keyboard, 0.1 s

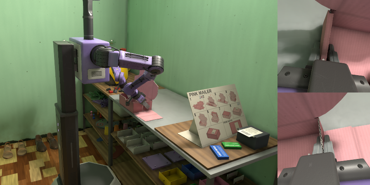R 84 613 1637, 61 72 33, 47 1 -88, 6. L -49 621 1820, 40 90 19, 47 -2 -88, 21. Base. Camera 649, 1 30 95, 100 -4 0

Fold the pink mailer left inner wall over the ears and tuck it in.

R> x6 L> a1 w1 x6
